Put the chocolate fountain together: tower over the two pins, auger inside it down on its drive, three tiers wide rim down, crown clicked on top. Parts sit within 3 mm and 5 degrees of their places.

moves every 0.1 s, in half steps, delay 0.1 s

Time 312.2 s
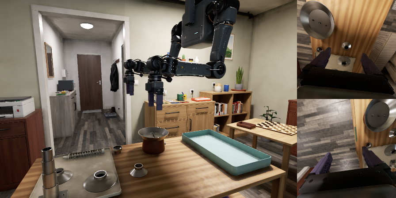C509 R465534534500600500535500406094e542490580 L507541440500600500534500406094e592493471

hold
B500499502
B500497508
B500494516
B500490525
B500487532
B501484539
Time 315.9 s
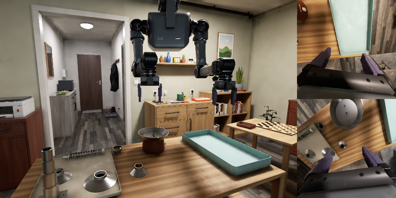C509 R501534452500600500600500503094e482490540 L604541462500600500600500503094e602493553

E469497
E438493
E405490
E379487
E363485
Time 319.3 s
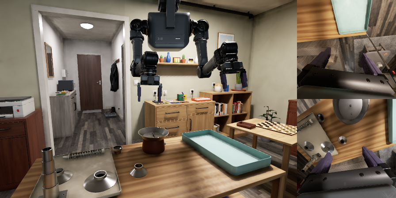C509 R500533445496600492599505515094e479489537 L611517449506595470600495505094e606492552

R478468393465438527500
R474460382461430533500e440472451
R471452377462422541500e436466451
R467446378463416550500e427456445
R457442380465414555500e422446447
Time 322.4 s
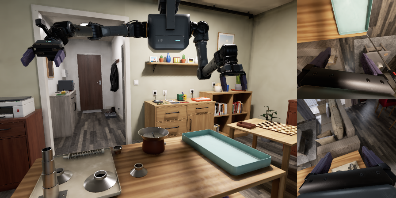C509 R404490388513560421401500484094e410430515 L611521449506595470600495505094e606496552

R500546500e502542499 L500546500e501542502
R500550500e502544499 L500550500e499542504
R500548500e502544499 L500548500e499540503
R500542500e500542500 L500542500e501540502
R499538498e500540500 L500538500e500540500
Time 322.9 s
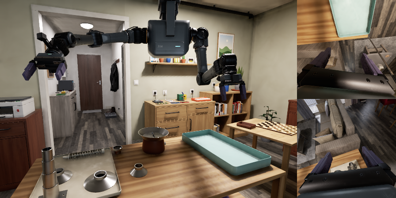C509 R404503388513560421401500484094e410442515 L611533449506595470600495505094e606507553

R500538500e500540500 L500538500e500540500
R502540499e500540500 L500540500e500540500
R500540500e500540500 L500540500e500540500
R500540500e500540500 L500540500e500540500
R500538500e498538501 L500538500e500540500
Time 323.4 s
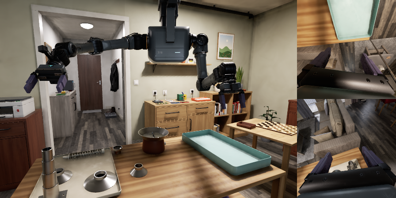C509 R404514388513560421401500484094e410453515 L611545449506595470600495505094e606519553

R500540500e500540500 L500540500e500540500
R500540500e500540500 L500540500e500540500
R500540500e500540500 L500538500e500540500
R500540500e500540500 L500540500e500540500
R500540500e500540500 L500540500e500540500
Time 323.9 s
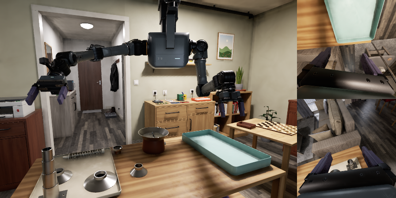C509 R404526388513560421401500484094e410464515 L611556449506595470600495505094e606530553

R500538500e498540501 L500538500e500540500
R500540500e500540500 L500540500e500540500
R500538500e498538501 L500538500e500540500
R500538500e498540501 L500540500e500540500
R500540500e500540500 L500540500e500540500
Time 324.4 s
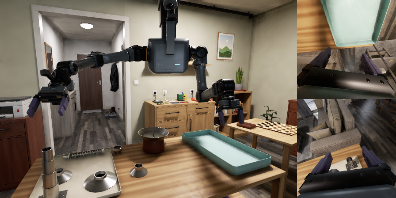C509 R404538388513560421401500484094e410478515 L611568449506595470600495505094e606543553

R500540500e500540500 L500540500e500540500
R500540500e500540500 L500540500e500540500
R500542500e500542500 L500540500e500540500
R500542500e500540500 L500540500e500540500
R500540500e500540500 L500540500e500540500
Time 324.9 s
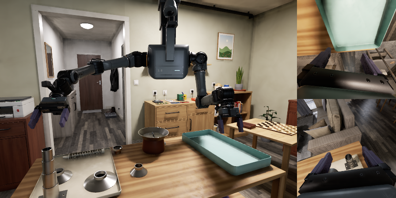C509 R404549388513560421401500484094e410489515 L611579449506595470600495505094e606555553

R500538500e500540500 L500540500e500540500
R500540500e500540500 L500540500e500540500
R500536500e498538501 L500536500e500540500
R500528500e497534503 L500528500e501540497
R500518500e497526503 L500518500e501530497
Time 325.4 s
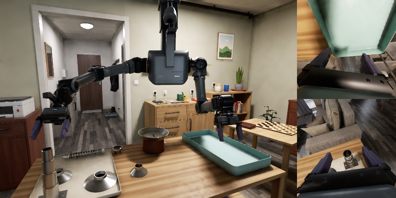C509 R404560388513560421401500484094e410500515 L611590449506595470600495505094e607566552

R500510500 L500510500e500514500
hold
hold
hold
R501518491500500500476
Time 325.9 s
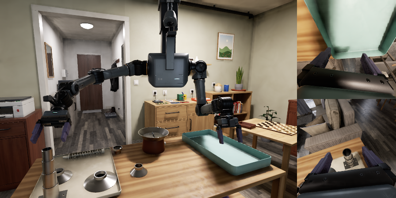C509 R404562388513560421401500484094e410501515 L611592449506595470600495505094e607568552

R503534480
R506540475
R506540475
R503536480
R503528484
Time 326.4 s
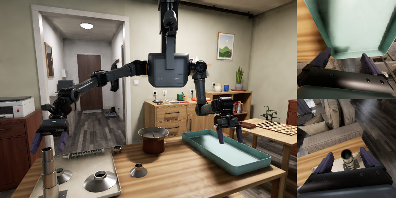C509 R405571383513560421401500484075e417505508 L611592449506595470600495505094e607568552

R501514491
hold
L498502501
hold
R500500500500500500460
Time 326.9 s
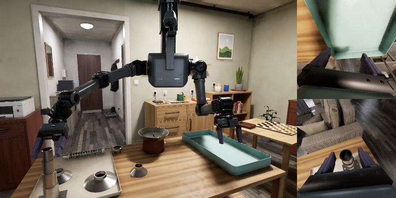C509 R405573381513560421401500484070e421507505 L611592449506595470600495505094e607568552

R500500500500500500460
R500500500500500500460
hold
R500500500500500500460
R500500500500500500460
R500500500500500500460
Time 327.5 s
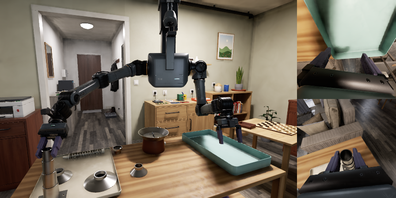C509 R405573381513560421401500484034e421507505 L611592449506595470600495505094e607568552

hold
hold
hold
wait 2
R500478500
R503452501500496500500
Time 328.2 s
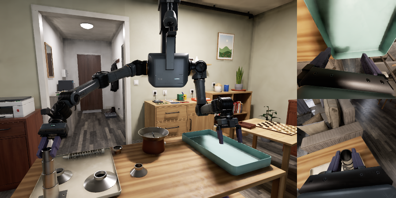C509 R406573381513560421401500484033e421507505 L611592449506595470600495505094e607568552

R512422509498486501500
R528406524498476501500
R549408546499472498500
R568424565499468498500
R580442575500468500500
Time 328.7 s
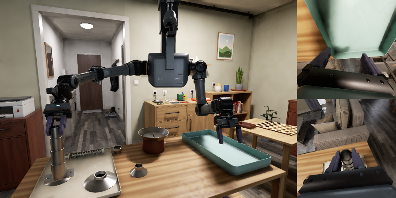C509 R414552389526560425406500467033e410497513 L611592449506595470600495505094e606568552

R585452582498468501500
R588462585497468499500
R589472589499466498500
R591478588499466498500
R591484588500468500500
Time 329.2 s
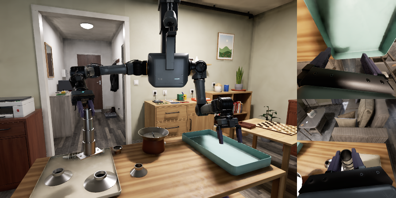C509 R437541413548560436420500440033e399491531 L611592450506595470600495505094e606568552

R592488590500468500500
R590488591500468500500
R590488591499468498500
R590488591499468498500
R590490591500468500500
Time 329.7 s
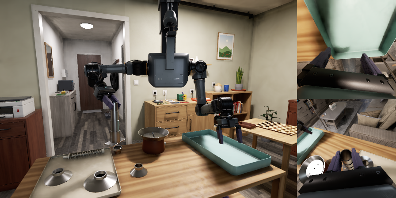C509 R462538438564560452440500420033e395488543 L611592449506595470600495505094e606568552

R590490591500468500500
R590490591499468498500
R589492593499468498500
R587492594500468500500
R586494592500468500500
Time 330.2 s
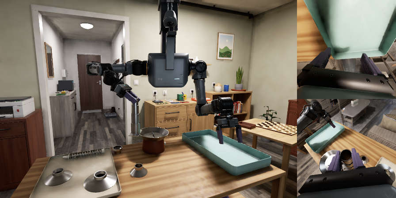C509 R486536464576560473467499406033e394487548 L611592449506595470600495505094e607568552

R588500592502468499500
R583510589502468499500
R569528575500474500500e506510470
R552542556499482498500
R529540532500490500500
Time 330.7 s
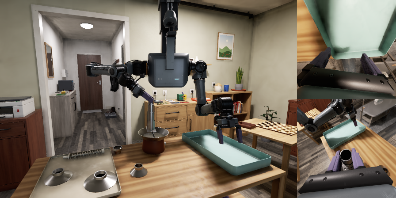C509 R508540487580560494493499400033e396489542 L611592449506595470600495505094e607568552

R511532513
R501516502500500500500
hold
hold
hold
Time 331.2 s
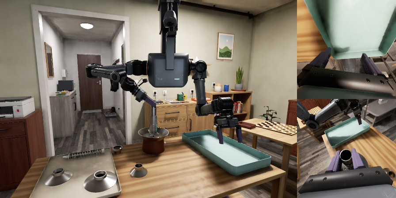C509 R510546490580560497496500400033e396491540 L611592449506595470600495505094e607568552

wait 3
R502500495
R504504492
R502506495
R499506498
R498510501
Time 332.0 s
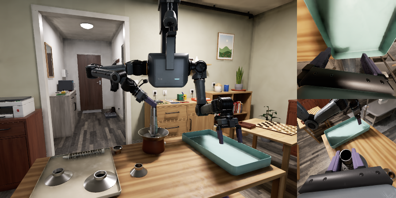C509 R511547489580560497496500400033e397492538 L611592449506595470600495505094e607568552

R500514500
R500514500
R500514500
R500512500
R500508500
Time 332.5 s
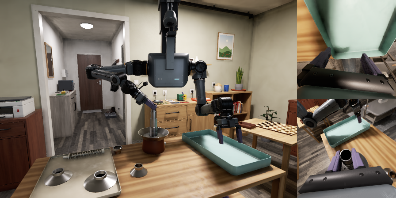C509 R511551489580560496496499400033e397493538 L611592449506595470600495505094e607568552

hold
hold
hold
R500502500500500500516
hold
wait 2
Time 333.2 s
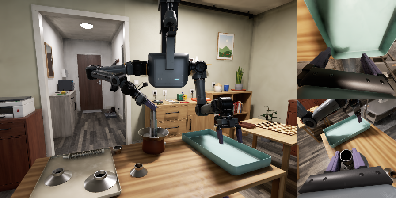C509 R511552489580560497496500400045e397493538 L611592449506595470600495505094e607568552

hold
hold
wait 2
R484488502500500500491
R465476502500502500500
R444470497499514504500
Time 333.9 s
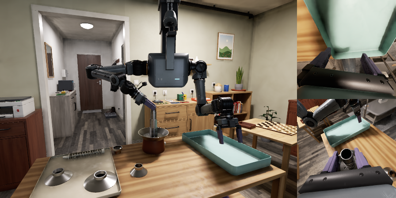C509 R507549489580560496495500400049e396491542 L611592449506595470600495505094e607568552

R429470492501530508500
R421486486504540511500
R415502482505546513500
R415514475505550513500
R414522474507550512500
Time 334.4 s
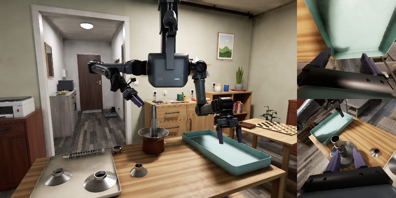C509 R487546485568567472462500407040e393483560 L611592449506595470600495505094e606568552

R415528475507550512500
R417532475509548512500e502496529
R417536477510548509500
R419536476510550509500
R417538477512550510500
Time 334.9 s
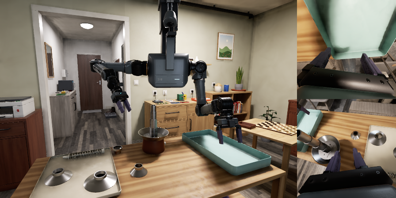C509 R461556477539577450421501439040e393479571 L611592449506595470600495505094e607568552

R419540476512550509500
R422540477513550506500
R423542481515550505500
R422542479514550503500
R423542481514548503500
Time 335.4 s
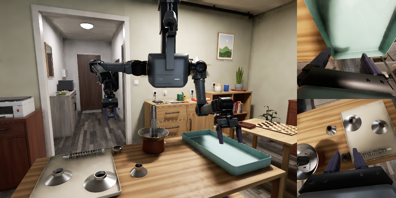C509 R439567471510586449401501483040e393481564 L611592449506595470600495505094e607568552

R424542483514548503500
R425542480513550502500
R426544482515550499500
R426544484514550497500
R428544483513548495500
